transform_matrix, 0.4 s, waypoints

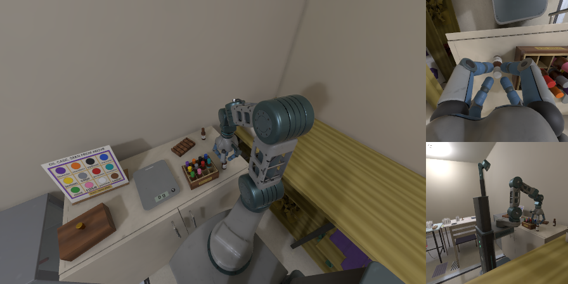R 365 -234 97, 0 0 -100, 81 58 0, 28, tips 0 -23 158, 23 0 157, 0 24 157, -24 0 157. Base. Camera 5 114 710, 56 -42 -71, -60 -80 0
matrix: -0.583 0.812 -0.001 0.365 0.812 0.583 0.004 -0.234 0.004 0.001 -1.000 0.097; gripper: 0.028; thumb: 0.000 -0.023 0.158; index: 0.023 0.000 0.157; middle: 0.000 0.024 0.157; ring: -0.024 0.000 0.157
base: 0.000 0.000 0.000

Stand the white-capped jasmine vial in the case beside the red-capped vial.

matrix: -0.588 0.809 0.002 0.365 0.809 0.588 -0.001 -0.234 -0.002 0.001 -1.000 0.092; gripper: 0.014; thumb: 0.000 -0.015 0.158; index: 0.015 0.000 0.157; middle: 0.000 0.018 0.157; ring: -0.017 0.000 0.157
